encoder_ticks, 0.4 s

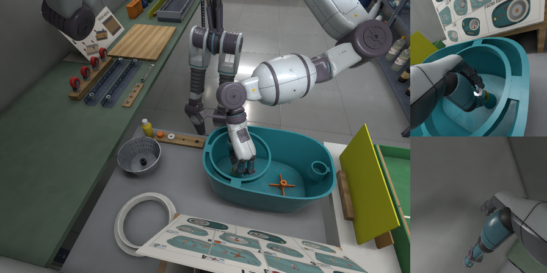R joints 75 14 -27 119 10 -102 99, 727 -32 779, 68 60 -43, 70 -71 11, 119, tips 21 -14 152, 30 130 154, 6 130 155. L joints 42 55 -61 114 17 -91 106, 569 325 92, 2 -1 -100, -64 -76 0, 18, tips 21 -38 153, 34 -77 155, 8 -78 154. Torso joints 551. Camera 973 385 749, -57 -26 -78, -38 92 -2
2899,2205,1743,3404,2165,884,3179,119,21,-14,152,30,130,154,6,130,155,2527,2673,1354,3349,2236,1013,3251,18,21,-38,153,34,-77,155,8,-78,154,551

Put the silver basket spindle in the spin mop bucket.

2899,2205,1743,3403,2165,885,3179,119,21,-14,152,30,130,154,6,130,155,2523,2670,1354,3343,2232,1018,3252,4,23,-55,148,32,-67,152,8,-71,151,551
